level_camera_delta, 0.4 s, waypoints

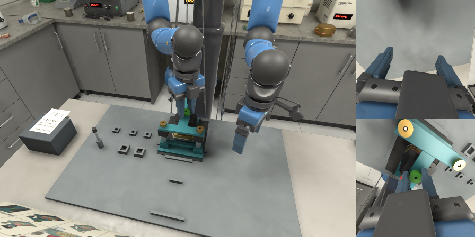R 22 431 497, 0 100 -1, -88 0 -48, 26. L 193 446 396, 0 100 0, 65 0 76, 94. Base. Camera 1445, 0 68 73, 100 1 0

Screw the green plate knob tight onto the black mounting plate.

R500504501501611499491 L500500499500500500500 B500500500
